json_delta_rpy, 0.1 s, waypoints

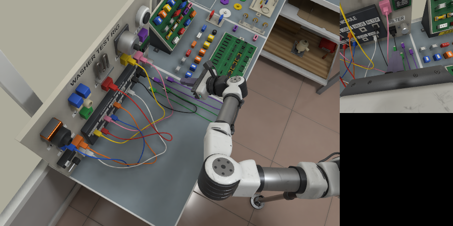R 808 -11 165, 79 20 -58, 24 -97 0, 0. Camera 544 465 1095, 21 -34 -92, -72 -69 9

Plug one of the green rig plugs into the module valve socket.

{"arm": {"position": {"x": 10.7, "y": 6.3, "z": -10.0}, "rotation": {"roll": 0.0, "pitch": 0.1, "yaw": 0.0}}}
